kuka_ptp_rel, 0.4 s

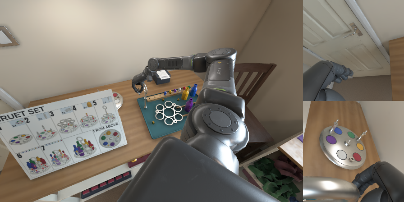R joints 90 84 -108 88 112 -38 -36, 444 -483 90, -1 0 -100, 89 45 -1, 3, tips 15 37 124, 24 53 125, 6 57 125, -10 41 58, -22 41 52. L joints 97 29 -46 78 56 -108 33, 566 210 458, 0 0 -100, -100 0 0, 96, tips 15 12 123, 21 -106 124, 4 -106 125, -13 -107 122, -28 -104 102. Torso joints 314. Base. Head -54 46. Camera 51 -67 605, 39 -56 -73, -81 -59 2

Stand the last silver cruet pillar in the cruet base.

R: PTP_REL {A1 9.70, A2 -13.60, A3 -10.43, A4 -2.07, A5 -19.05, A6 4.45, A7 37.60}
R: GRIP(0.0)
R: SET_thumb({thumb_x -0.8, thumb_y 2.3, thumb_z -0.5})
R: SET_index({index_x -0.3, index_y -1.0, index_z 0.2})
R: SET_middle({middle_x 0.4, middle_y -2.0, middle_z -0.5})
R: SET_ring({ring_x 0.1, ring_y 1.1, ring_z -0.9})
L: PTP_REL {A1 0.62, A2 -0.20, A3 0.05, A4 -0.34, A5 0.06, A6 -0.32, A7 -0.10}
SET_torso({t1 -3.5})
